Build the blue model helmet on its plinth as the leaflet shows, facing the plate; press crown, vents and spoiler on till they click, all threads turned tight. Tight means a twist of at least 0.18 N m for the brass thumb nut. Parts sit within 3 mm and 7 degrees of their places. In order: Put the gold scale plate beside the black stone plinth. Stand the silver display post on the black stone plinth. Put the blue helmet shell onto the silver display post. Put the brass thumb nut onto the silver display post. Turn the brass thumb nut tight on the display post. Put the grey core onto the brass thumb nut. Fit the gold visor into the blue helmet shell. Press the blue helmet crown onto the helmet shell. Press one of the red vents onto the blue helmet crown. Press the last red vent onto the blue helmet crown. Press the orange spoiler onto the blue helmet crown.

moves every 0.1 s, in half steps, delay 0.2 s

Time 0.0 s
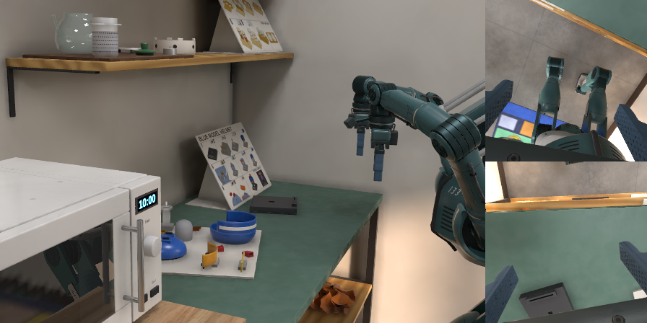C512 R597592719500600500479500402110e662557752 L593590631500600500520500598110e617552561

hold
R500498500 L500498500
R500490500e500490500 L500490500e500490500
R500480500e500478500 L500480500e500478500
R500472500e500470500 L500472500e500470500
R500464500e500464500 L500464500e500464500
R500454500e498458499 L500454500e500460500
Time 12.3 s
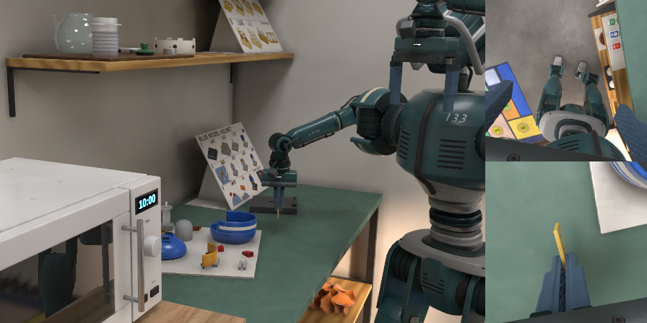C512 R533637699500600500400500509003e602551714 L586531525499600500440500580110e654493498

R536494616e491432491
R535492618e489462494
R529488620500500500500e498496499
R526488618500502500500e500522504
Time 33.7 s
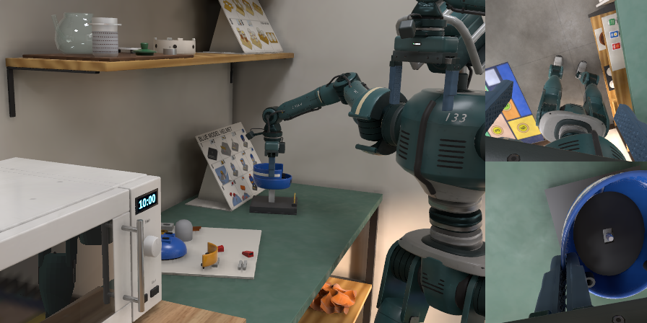C512 R527623751500600501511499599004e585539713 L586531525499600500440500580110e654493498

hold
R500504500500500500500
hold
R501504503500500500520
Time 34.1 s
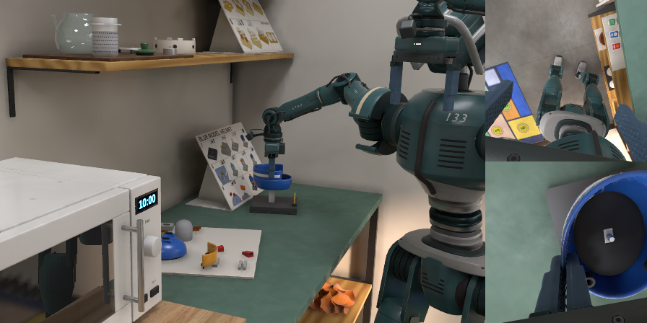C512 R527623751500600501511499599004e585539713 L586531525499600500440500580110e654493498

R501502503
hold
R500500500
R498496499
R500478500
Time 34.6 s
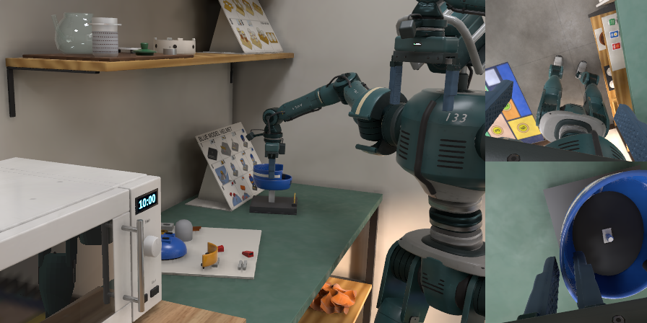C512 R527624751500600501511499599024e585539713 L586531526499600500440500580110e654493498

R500456500
R501428498
R495408493
R469416472499500502500e503470490
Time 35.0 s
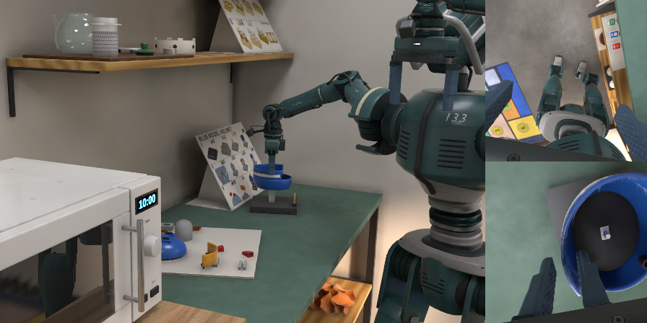C512 R527617751500600502511498599024e587534712 L586531526499600500440500580110e654493498

R440444448499500506500
R420490433501500507500
R410524427501500507500
R407540424500500509500
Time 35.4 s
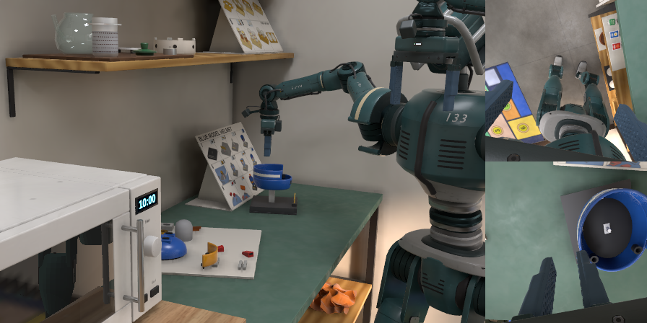C512 R518601743497600502511499599024e584529710 L586531525499600500440500580110e654493498

R408542422500500509500e445524498
R411542424500500509500
R410542425502500510500
R410542425502500508500
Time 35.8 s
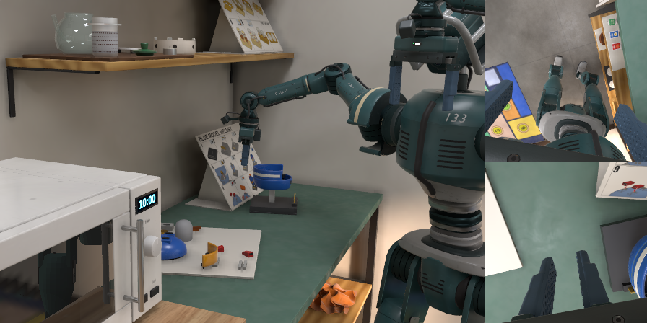C512 R497610726491600501511500599024e571534709 L586531525499600500440500580110e654493498

R410542425500500509500
R410542425500500509500
R409542424502500510500
R409542424502500510500
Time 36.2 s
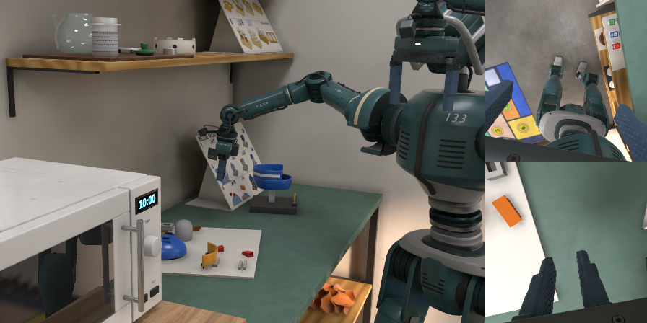C512 R478619709485599502511500599024e555541705 L586531525499600500440500580110e654493498

R410540425502500510500
R413542425500500509500
R414542427500500509500
R420546433502500508500e436558432
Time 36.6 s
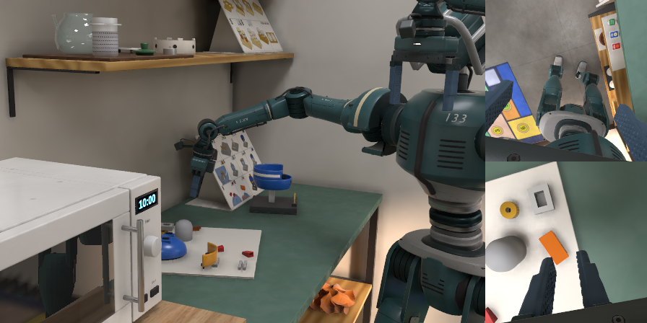C512 R457629691478598502511500599024e539555696 L586531525499600500440500580110e654493498

R434548445502500508500
R457542466
R481538488
R494520499
